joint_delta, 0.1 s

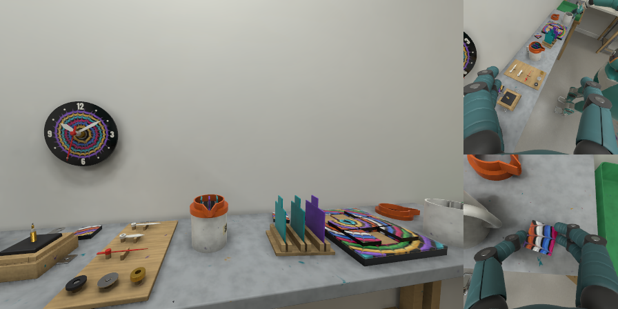R joints 35 84 -42 41 -47 46 -154, 483 -750 20, 62 -2 -78, 14 -98 13, 45, tips 0 -31 145, 12 29 146, -12 32 147. L joints 43 70 20 99 -62 98 -114, 423 316 349, 27 -77 -58, -92 -38 8, 126, tips 0 75 145, 12 -74 147, -12 -74 147. Torso joints 469. Base. Camera 198 -14 237, 99 -15 -5, -15 -99 0

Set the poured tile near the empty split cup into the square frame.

R500504500505499500503484t500504499i500498499m500494499 B500500500
